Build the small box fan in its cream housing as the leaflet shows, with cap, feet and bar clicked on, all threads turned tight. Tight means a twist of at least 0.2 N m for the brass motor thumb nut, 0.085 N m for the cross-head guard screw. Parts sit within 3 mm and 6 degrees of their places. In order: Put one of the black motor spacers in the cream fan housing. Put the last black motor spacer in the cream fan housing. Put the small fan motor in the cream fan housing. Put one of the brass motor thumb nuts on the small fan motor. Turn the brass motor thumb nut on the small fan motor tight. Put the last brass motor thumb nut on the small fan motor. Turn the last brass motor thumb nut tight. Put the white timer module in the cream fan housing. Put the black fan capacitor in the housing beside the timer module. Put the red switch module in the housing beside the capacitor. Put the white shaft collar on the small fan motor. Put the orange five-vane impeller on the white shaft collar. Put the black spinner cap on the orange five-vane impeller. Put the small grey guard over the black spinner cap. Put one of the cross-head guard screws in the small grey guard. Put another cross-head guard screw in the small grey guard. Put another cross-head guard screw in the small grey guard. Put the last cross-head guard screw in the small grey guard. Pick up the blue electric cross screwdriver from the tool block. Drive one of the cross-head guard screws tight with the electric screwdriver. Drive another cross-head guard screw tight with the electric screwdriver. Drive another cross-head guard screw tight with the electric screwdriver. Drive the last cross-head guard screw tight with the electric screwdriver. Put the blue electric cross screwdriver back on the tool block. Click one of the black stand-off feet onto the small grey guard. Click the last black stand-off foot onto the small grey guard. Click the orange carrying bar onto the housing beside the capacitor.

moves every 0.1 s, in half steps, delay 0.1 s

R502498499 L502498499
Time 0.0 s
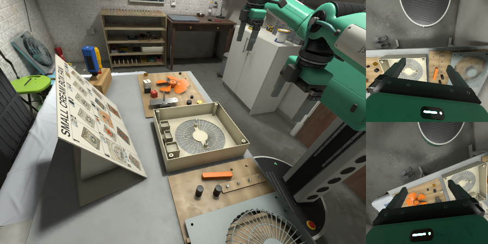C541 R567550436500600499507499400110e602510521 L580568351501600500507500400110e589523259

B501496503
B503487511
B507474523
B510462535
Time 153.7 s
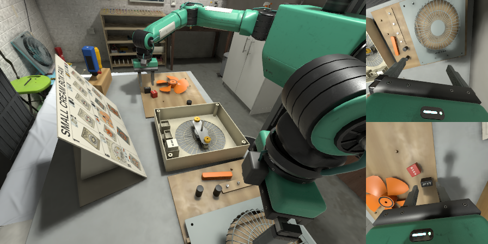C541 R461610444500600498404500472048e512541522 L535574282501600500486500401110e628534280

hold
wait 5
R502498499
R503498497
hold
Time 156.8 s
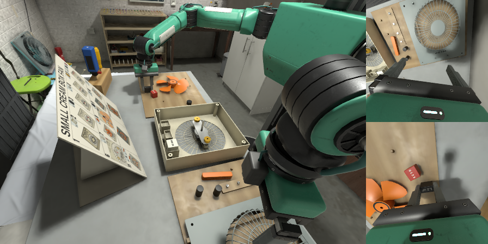C541 R461614444500600499404500471033e512541521 L535574283501600500486500401110e628533280

R515418466500492500500
R526426436500474500500
R536446412500456500500
R541470398500444500500e478488423
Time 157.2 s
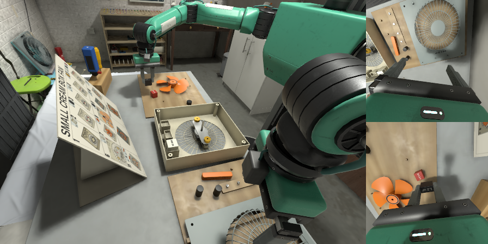C541 R466600432500600499411500455033e510536515 L535574283501600500486500401110e628533280

R543486392500442500500e479490416 Le493498503
R545496392500442500500
R546498394500444500500
R545494392498444501500
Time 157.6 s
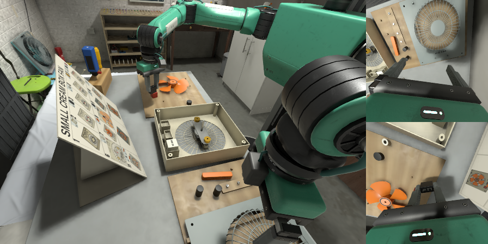C541 R475598409501600500437500423033e506535497 L535574282501600500486500401110e628532280

R546498394498442501500
R545498392498442501500
R543498392500444500500
R543500392500444500500
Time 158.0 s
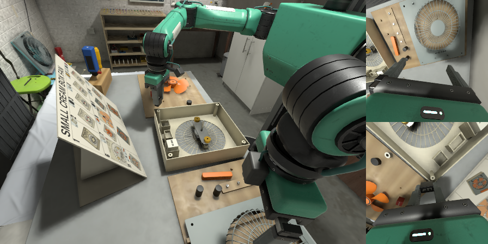C541 R484598386501600500473500404033e506536477 L535574282501600500486500401110e628532280

R544504394500442500500
R544516399498444501500
R539526409498448501500
R527534438498458501500
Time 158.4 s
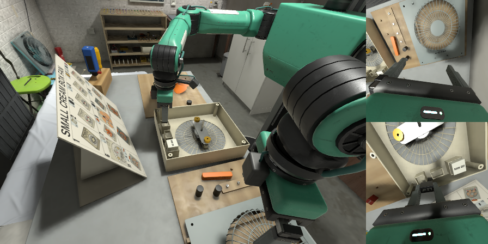C541 R492601365501600500513500401033e510539457 L535574282501600500486500401110e628532280

R514534471498472501500
R504522494498486501500
hold
hold
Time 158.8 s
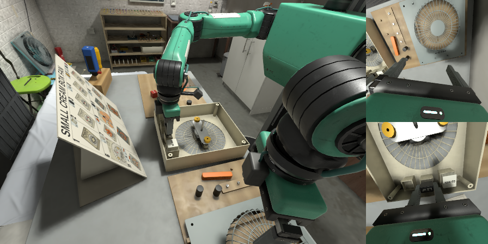C541 R494606361501600499526499404033e511542453 L535574282501600500486500401110e628532280

hold
R501498502
hold
hold
hold
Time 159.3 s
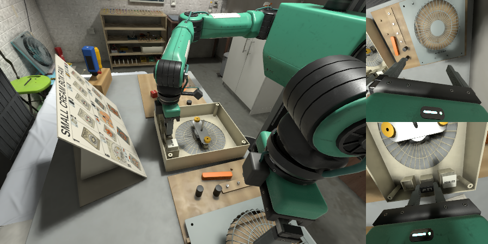C541 R494606360501600499526499403033e511542453 L535574282501600500486500401110e628532280

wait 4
R500498504
hold
hold
R501498504
hold
hold
R503502501
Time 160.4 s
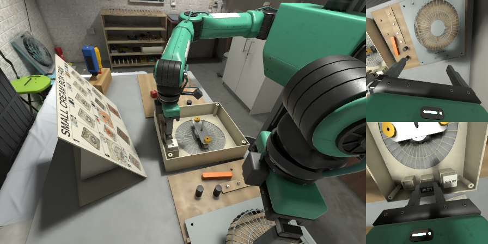C541 R494606361501600499526499403033e511542453 L535574282501600500486500401110e628532280

R504506500499500498500
R504508500
R501508504
R501508504
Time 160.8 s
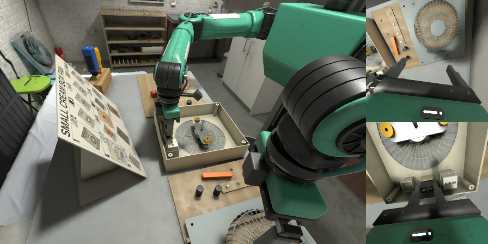C541 R494608360502600499526499403033e511543453 L535574282501600500486500401110e628532280

R501508504
R501508502
R501508502
R501508502
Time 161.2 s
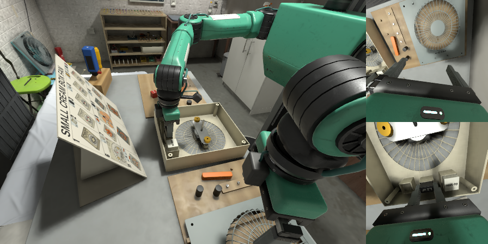C541 R494610360501600499526499403033e511544453 L535574282501600500486500401110e628532280

R501508504
hold
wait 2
R501498502
hold
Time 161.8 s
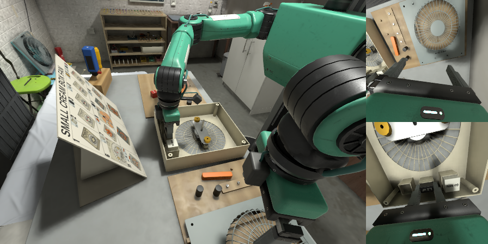C541 R494611360501600499526499403033e511544452 L536574282500600500486500401110e628532280

hold
hold
R501498504500500500510
hold
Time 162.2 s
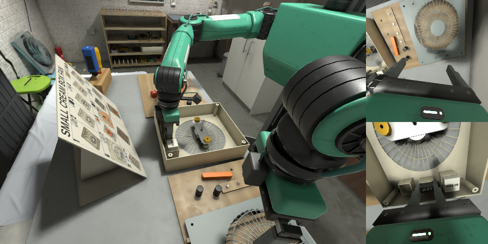C541 R494611360501600499526499403035e511544452 L535574282501600500486500401110e628532280

hold
R501488504
R501472504
R495460519500498500500
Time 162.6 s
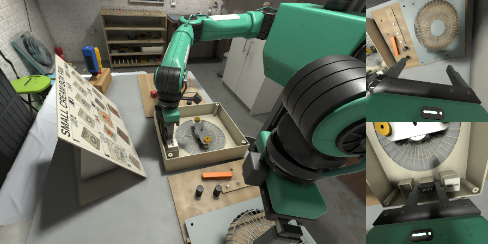C541 R494610361502600499526499403043e511543453 L535574282501600500486500401110e628532280

R487458544500496500500
R478468575500492500500
R472478597500488500500
R466486610500488500500
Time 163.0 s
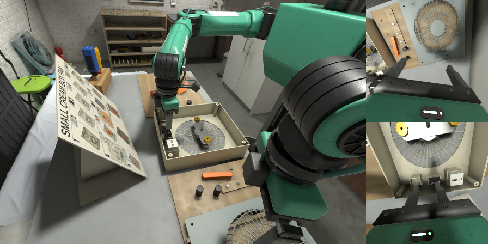C541 R491603371501600499530499405043e507539466 L535574282501600500486500401110e628532280

R466490610500488500500
R466496610500488500500
R468498609500488500500
R467500612500488500500
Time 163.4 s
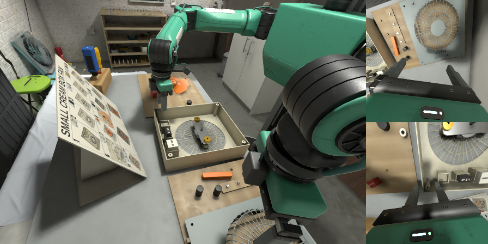C541 R483601394500600499539499408043e505539488 L535574282501600500486500401110e628532280

R467502612502488499500
R466504610502488499500
R469508607499488498500
R470516604500488500500e516500578
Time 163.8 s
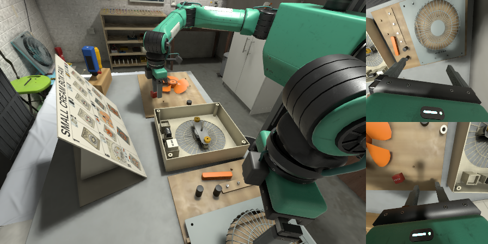C541 R476602416500600499547499412043e508539507 L535574282501600500486500401110e628532280

R471524600500488500500
R478528575500490500500
R488532546500494500500
R497524519502496499500
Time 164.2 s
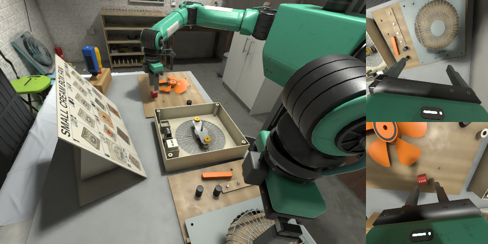C541 R471608434501600498553498415043e511541519 L535574283501600500486500401110e628533280

hold
R503500501
hold
hold
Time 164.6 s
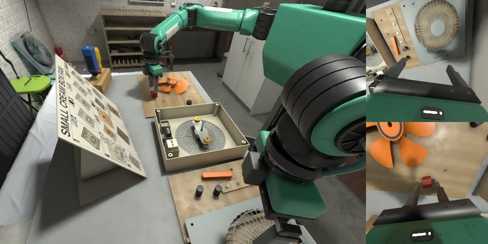C541 R471610436501600499554499416043e511541519 L535574282501600500486500401110e628533280

hold
R502498499
R501498497
hold
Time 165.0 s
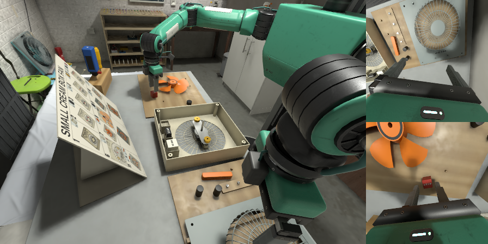C541 R470610436501600499554499416043e511541519 L535574283501600500486500401110e628533280

hold
R503498501
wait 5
R502514499499496503500
R500530500499492503500
R501538502
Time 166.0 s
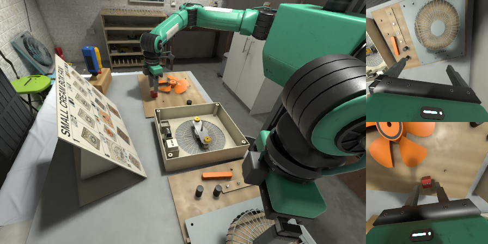C541 R471612435500600499556499417043e511543519 L535574283501600500486500401110e628533280

R500530500
R502516499
R503504501
hold
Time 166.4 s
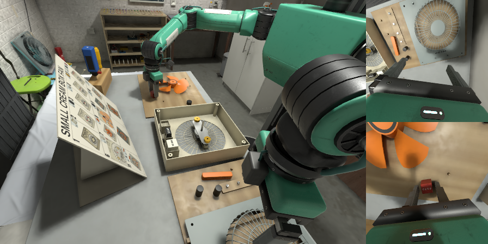C541 R470618435500600499557499418043e511545518 L535574283501600500486500401110e628533280

R503498501500500500460
R502498499500500500460
R502498499500500500461
hold
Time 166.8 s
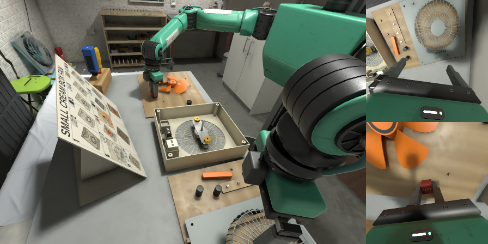C541 R470618435500600499557499418027e511545518 L535574283501600500486500401110e628533280

R501498502
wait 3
R503480501
R503460501
R503434497
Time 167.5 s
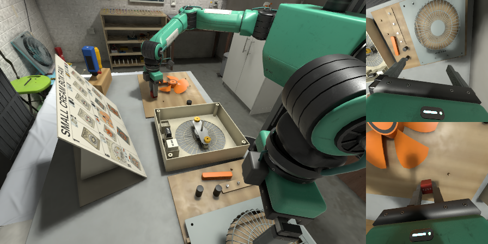C541 R470615435500600499557499418027e511543519 L535574283501600500486500401110e628533280

R506420489
R514422464500506500500
R522440437500512500500
R528466414500514500500e479480426
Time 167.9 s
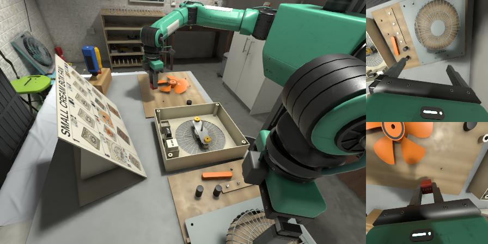C541 R472601430500600499555499416027e510538515 L535574283501600500486500401110e628533280

R532486401500514500500e479492416
R535498398500514500500e482502410
R537502397500516500500e487506406
R535498398499516503500e490500405
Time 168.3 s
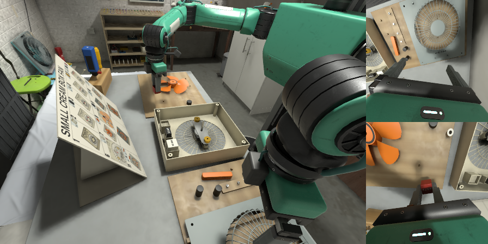C541 R478598410501600499546499411027e506537497 L535574282501600500486500401110e628532280

R535496398499516503500
R535494398498516501500
R534500401500514500500
R530516408500514500500
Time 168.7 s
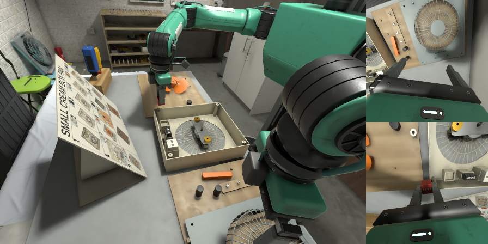C541 R486598388500600499535499406027e506537477 L535574282501600500486500401110e628532280

R526530425498514501500
R517540457498512501500
R507536484
R502520499498502501500
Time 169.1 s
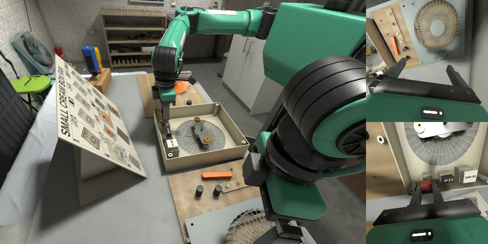C541 R490605375500600500526500404027e507541467 L535574282501600500486500401110e628532280

hold
hold
hold
hold
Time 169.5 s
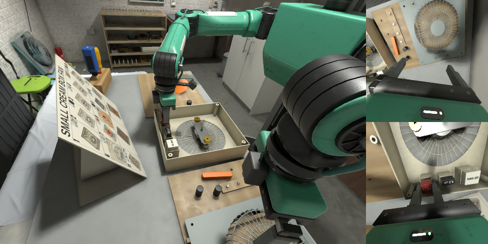C541 R490606374500600499526499403027e507541467 L535574282501600500486500401110e628532280

hold
R500498504
hold
hold
hold
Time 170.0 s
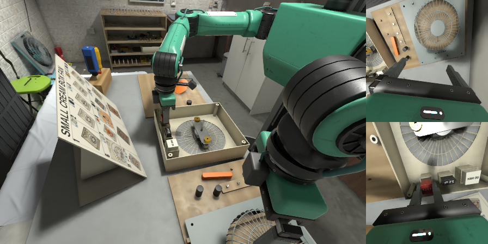C541 R490606375500600499526499403027e507541467 L535574282501600500486500401110e628532280

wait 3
R501500504
R501504504499502498500
R501508504
R501508504
R501508504
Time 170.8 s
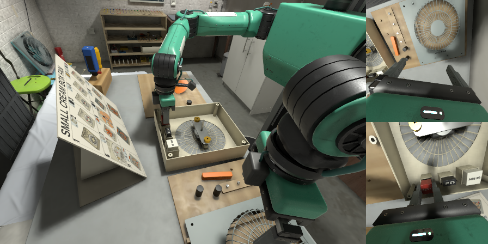C541 R490608375501600499525499403027e507543467 L535574282501600500486500401110e628532280

R501508502
R501508502
R501508502
R501508504
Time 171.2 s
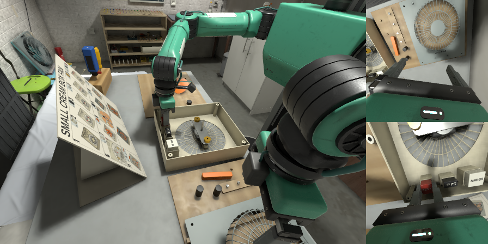C541 R490610375501600499525499403027e507544467 L535574282501600500486500401110e628532280

R501508504
R501506502
R501502502
hold
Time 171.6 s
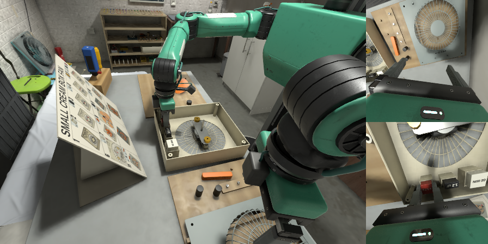C541 R490611375501600499525499403027e507544467 L536574282500600500486500401110e628532280

hold
R501502504500500500510
hold
hold
hold
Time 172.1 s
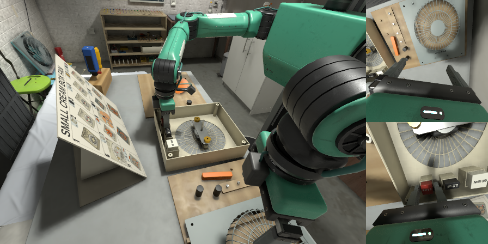C541 R490612375501600499525499403037e507544467 L535574282501600500486500401110e628532280

R501488502
R501474502
R506458509
R513450521
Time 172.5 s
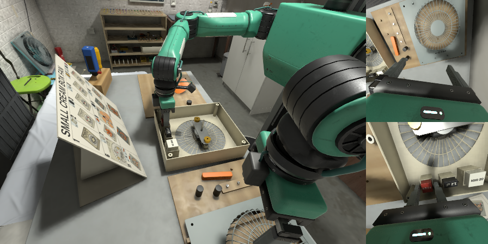C541 R490607375501600499525499403037e507542468 L535574282501600500486500401110e628532280

R527456541
R544472567
R555486584500500500495e491488581
R559494590e497490585
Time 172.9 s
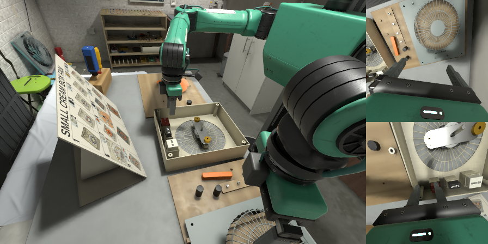C541 R498601387500600499525499403036e505538481 L535574282501600500486500401110e628532280

R561500590
R562504592501500497500
R557518583
R546542568
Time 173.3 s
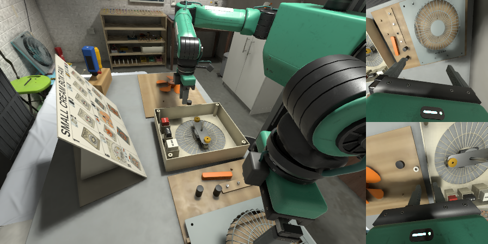C541 R510602405500600499525499403032e506538498 L535574282501600500486500401110e628532280

R532556543
R517550521
R507532508
R503512501
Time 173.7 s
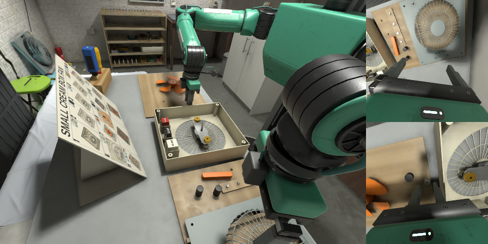C541 R514612410500600499525499403032e507543503 L535574282501600500486500401110e628532280

hold
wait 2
R501500502
hold
hold
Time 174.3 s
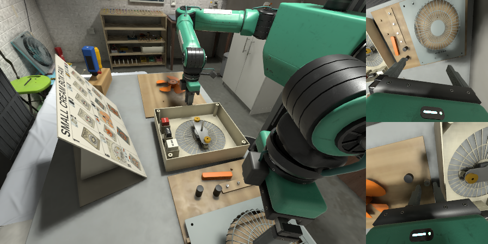C541 R514613410500600499525499403032e507543503 L535574282501600500486500401110e628532280

R503500501
hold
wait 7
R501496502
hold
